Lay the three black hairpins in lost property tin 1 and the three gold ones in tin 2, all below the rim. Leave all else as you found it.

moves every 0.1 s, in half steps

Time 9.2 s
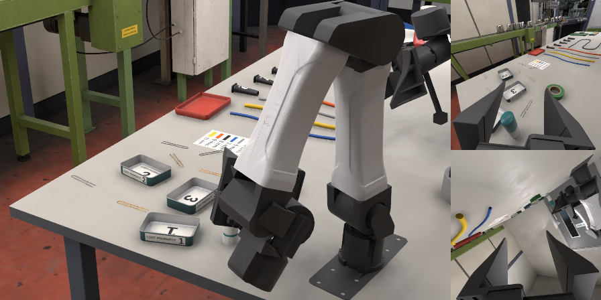C526 R584611545419526448543467416075 L514603464467520592592528527075

hold
L497492504
L496478509496500499500
L495462517492502501500
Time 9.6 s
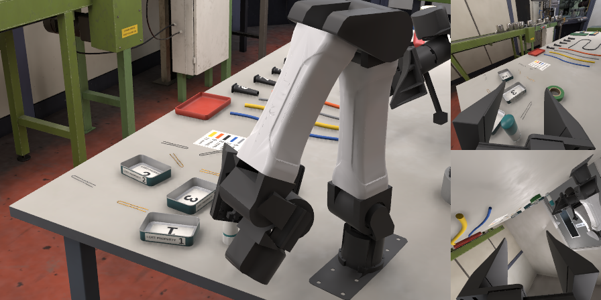C526 R584611544419526448544467416075 L514600466467522592592529526075

L497450526489504504500
L508446534484510507500
L519446542478518510487
L527456544465528516500
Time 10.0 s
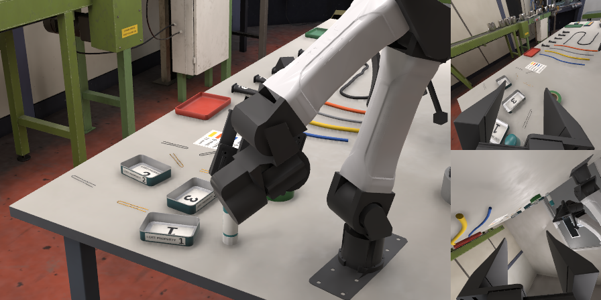C526 R584611545419526448543467416075 L516589473474531592592537513063

L534466545453536526476
L530484536445542535500
L522500524442542538487
L506512511440542540500
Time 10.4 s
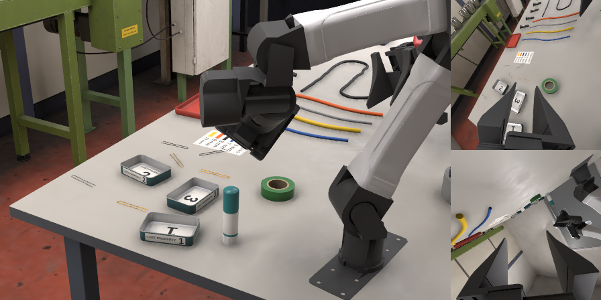C526 R584611545419526448544467416075 L520587480488559580579555471036

L493518503439542542487
L478518500441540542500
L467514504441540544494
L455508522449532546500
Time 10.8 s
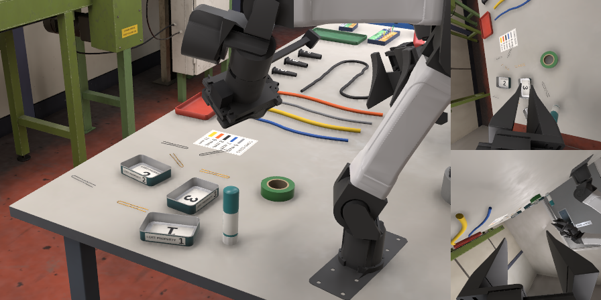C526 R584611545419526448544467416075 L515590481485583554549554432017

L449504546458522541500
L452508573470510531500
L457518600482502519500
L469534612489498506500
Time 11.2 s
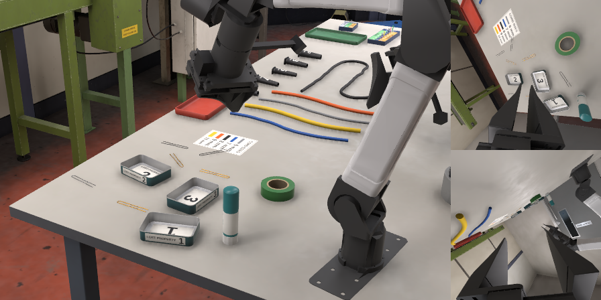C526 R584611545419526448544467416075 L506593497472587539536548420017

L479550616492496497500
L485564615493496493500
L488578610495496493500
L487576591495498495500
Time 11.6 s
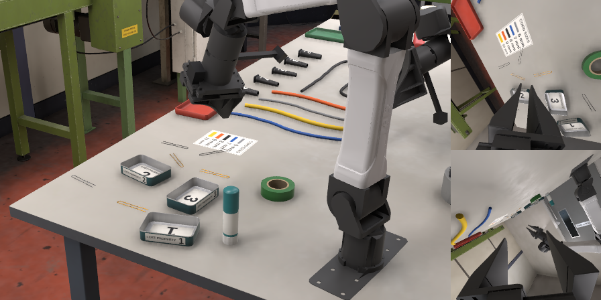C526 R584611545419526448544467416075 L503605517474590535540543419017

L486564567
L486542544498500498500
L492522523
L494510509500500500500
